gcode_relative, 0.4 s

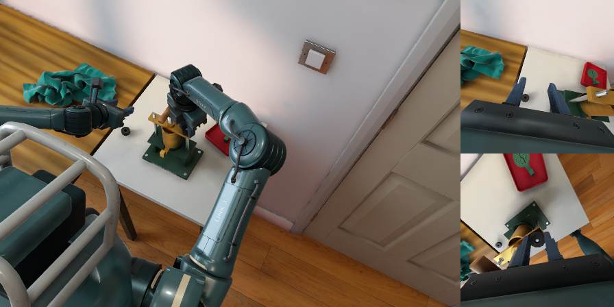R 519 -50 205, 1 0 -100, -53 -85 0, 28. L 546 165 168, 76 -10 -64, -14 -99 0, 45. Base. Camera -45 -272 1138, 49 8 -87, 30 -95 9

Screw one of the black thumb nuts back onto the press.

T1 G91 G1 X0.1 Y-0.3 Z-0.2 A-0.2 B0.0 C-46.6 S0.9
